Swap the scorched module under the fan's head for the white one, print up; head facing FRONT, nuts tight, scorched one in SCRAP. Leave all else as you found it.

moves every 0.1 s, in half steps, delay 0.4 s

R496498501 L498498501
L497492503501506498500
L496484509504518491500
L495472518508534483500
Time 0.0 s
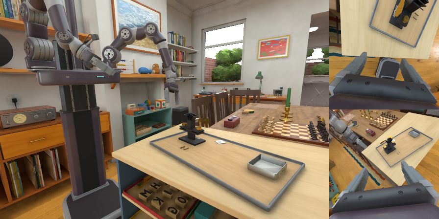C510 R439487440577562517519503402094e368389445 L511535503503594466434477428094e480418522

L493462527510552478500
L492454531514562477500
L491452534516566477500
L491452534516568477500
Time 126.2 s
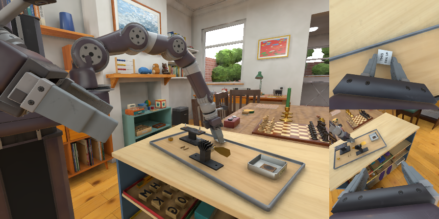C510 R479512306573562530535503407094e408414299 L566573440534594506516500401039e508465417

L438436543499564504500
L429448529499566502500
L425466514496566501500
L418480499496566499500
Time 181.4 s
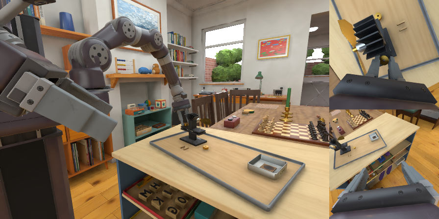C510 R478511306573562530535503407094e408414299 L526557458522593470403524502026e484452438

L499498498523598466500
L499498498523600466500
L498498499523600466500
L498498499524600468500
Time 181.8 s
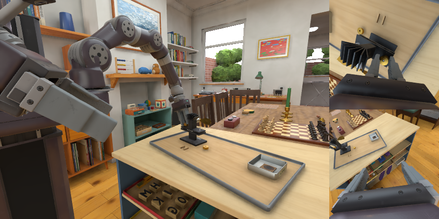C510 R478511306573562530535503407094e408414299 L526557458522593470437537568027e484453438

L499496498524598468500
L499498498523598466500
L497498497522592469500
L498498499513556482500
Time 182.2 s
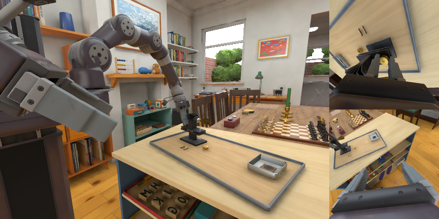C510 R479511306573562530535503407094e408414299 L526557458522593469509529595027e483454437

L499498498504520493500
L499498498501504498500
hold
hold
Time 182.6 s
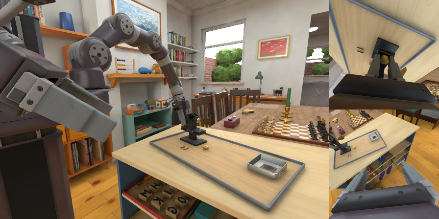C510 R478512306573562530535503407094e408414299 L526557458522593470574504567026e483455437

L498500499500500500490
L498502499500502500500
L498502499501516498500
L498502499503532495500
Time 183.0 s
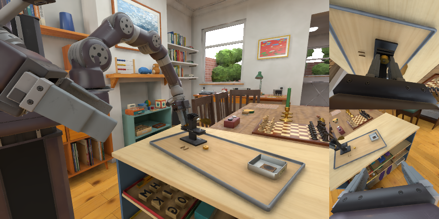C510 R478511306573562530535503407094e408414299 L526557458522593470580500560025e482455436

L498502499503540495500
L498502499505540494500
Re498500501 L498502501503530495500e510504507
L500502500503518495510
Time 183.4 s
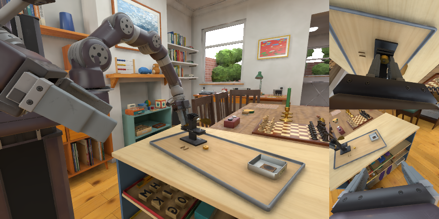C510 R478512306573562530535503407094e408414299 L526557458522593469582500557024e483455437

hold
hold
hold
hold
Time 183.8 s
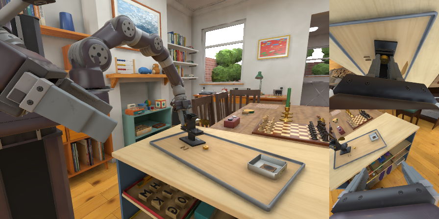C510 R478512306573562530535503407094e408414299 L526557457515593466594497534024e485457438

hold
hold
hold
L497486503
